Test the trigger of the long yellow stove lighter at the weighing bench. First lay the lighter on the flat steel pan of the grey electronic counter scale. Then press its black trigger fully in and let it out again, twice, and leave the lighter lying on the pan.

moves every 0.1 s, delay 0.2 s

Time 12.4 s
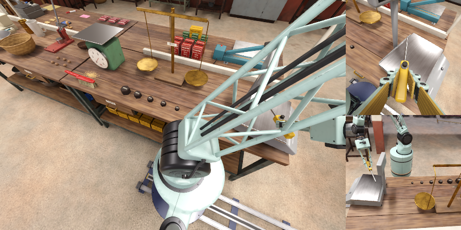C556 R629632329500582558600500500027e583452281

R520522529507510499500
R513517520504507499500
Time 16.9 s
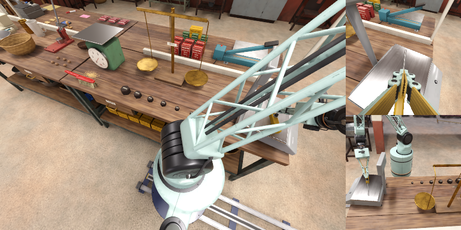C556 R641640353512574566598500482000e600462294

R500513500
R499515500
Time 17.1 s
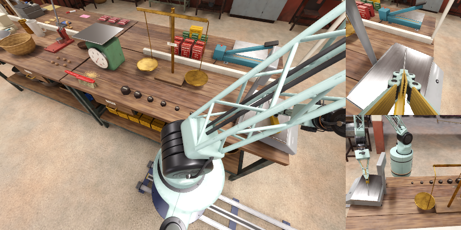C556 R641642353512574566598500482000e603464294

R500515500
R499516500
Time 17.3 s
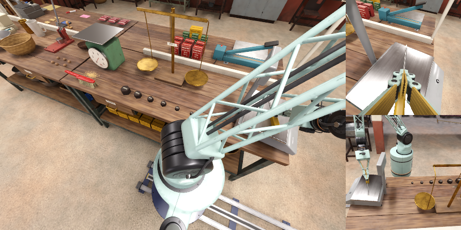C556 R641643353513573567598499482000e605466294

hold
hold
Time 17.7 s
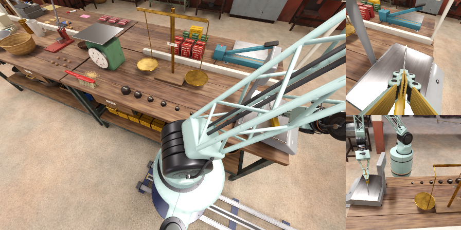C556 R641643353513573567598499482000e606467294

R500518500
R500520500
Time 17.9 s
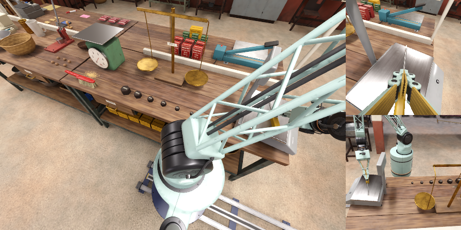C556 R641643353513573567598499482000e606466294

hold
hold
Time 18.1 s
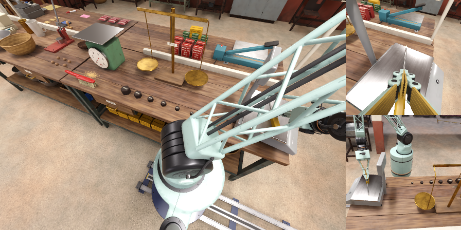C556 R641643353513572568598499482000e607467294

R500517500
R500512500
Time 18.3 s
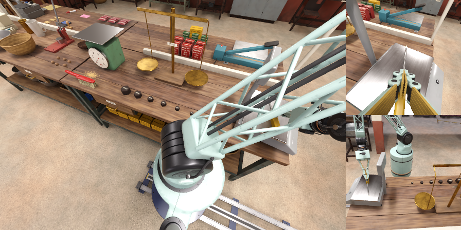C556 R641643353513572568598499482000e607467294

R499505500
R499497500
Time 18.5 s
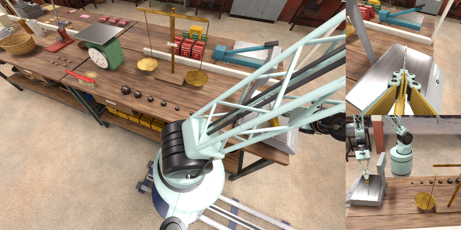C556 R641643353513572568598500482000e607467294

R500492501
R500491501
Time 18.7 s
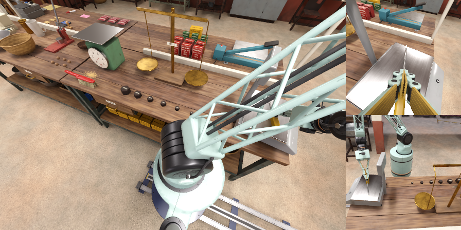C556 R641643353512574567598500482000e605466294

R500494501
hold
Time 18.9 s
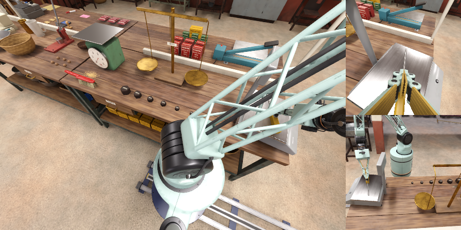C556 R641641353512574566598500482000e602464294

R500501500
R500503500
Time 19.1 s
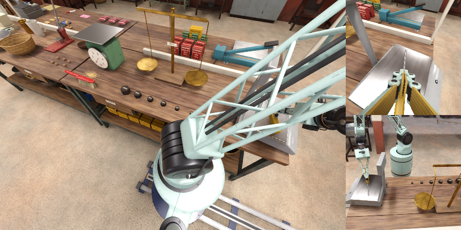C556 R641640353512575565598500482000e600463294

R500507499
R500511500
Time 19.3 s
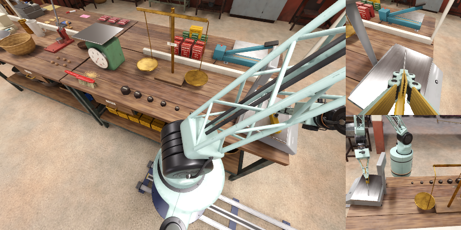C556 R641640353512575566598500482000e600463294

R500514500
R500515500
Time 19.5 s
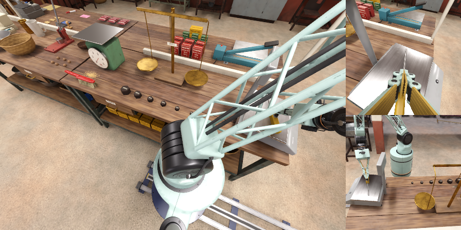C556 R641642353512575566598500482000e602464294

R500518500
R500520500
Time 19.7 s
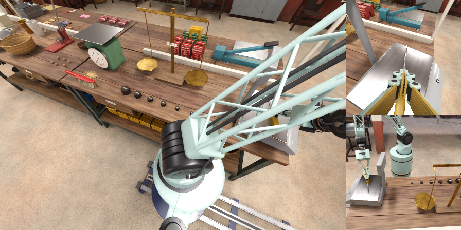C556 R641643353513574566598499482000e604465295

hold
hold
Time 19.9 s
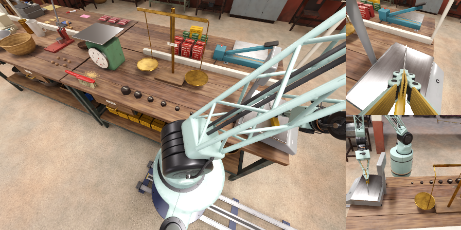C556 R641644353513573567598499482000e606466294

R500515501
R500510501
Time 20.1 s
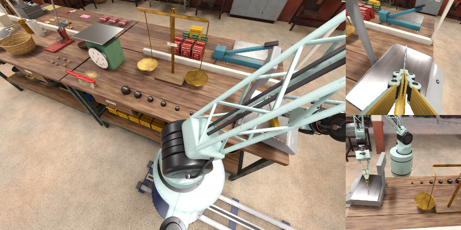C556 R641644353513572568598499482000e607467294

R500502501
R500493500498500501540
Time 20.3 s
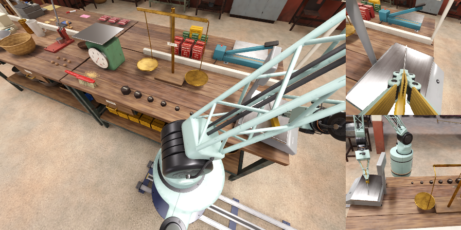C556 R641643353513573567598500482000e606466294

R500484500499500500540
R500477501500500499540
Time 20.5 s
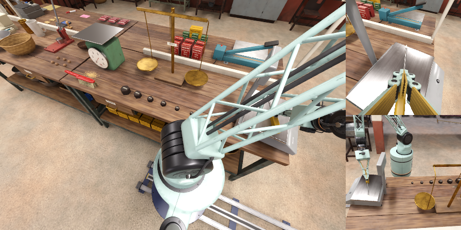C556 R641642353512574566598500482000e604465294

R500464501500500499540
R500455500500500500540
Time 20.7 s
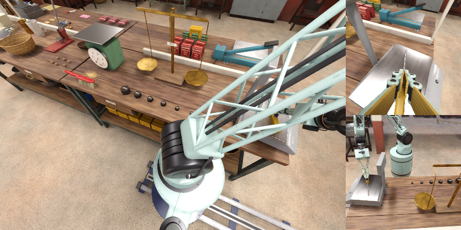C556 R641639353512574566598500482008e600463294

R500453500500500500540
R500457500500500500537
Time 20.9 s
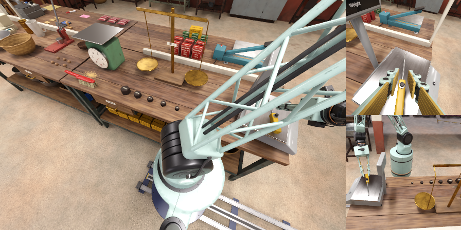C556 R641631353512574566598500482036e593458293

R500469500
R501480500
